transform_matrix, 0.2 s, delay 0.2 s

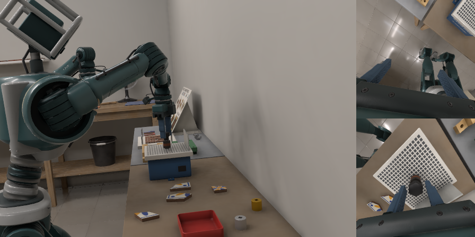R 477 83 159, 0 0 -100, 76 66 0, 44. L 252 309 285, 0 0 -100, 0 -100 0, 110. Base. Camera -93 -1206 422, 43 89 -14, 89 -45 -8
right matrix: -0.655 0.755 0.002 0.477 0.755 0.655 0.002 0.083 0.001 0.003 -1.000 0.159; gripper: 0.044
left matrix: 1.000 0.002 -0.004 0.252 0.002 -1.000 -0.003 0.309 -0.004 0.002 -1.000 0.285; gripper: 0.110
base: 0.000 0.000 0.000

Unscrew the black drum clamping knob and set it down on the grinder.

right matrix: -0.497 0.868 0.003 0.477 0.868 0.497 0.002 0.083 0.001 0.003 -1.000 0.159; gripper: 0.000
left matrix: 1.000 0.001 -0.004 0.252 0.001 -1.000 -0.003 0.309 -0.004 0.003 -1.000 0.285
